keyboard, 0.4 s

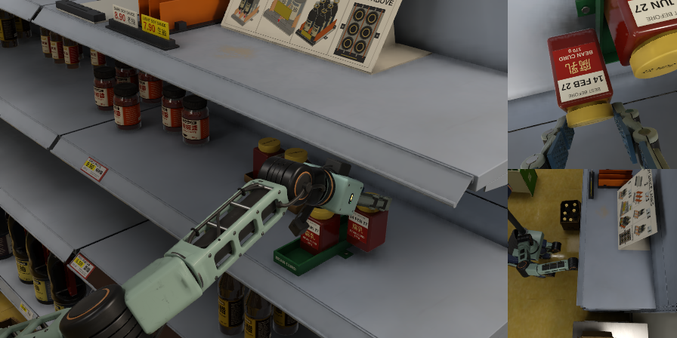R 221 623 1096, 60 47 65, -74 0 68, 49. Camera 755, 0 46 89, 100 -1 0

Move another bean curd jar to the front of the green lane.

> a50 r11 s60 x9
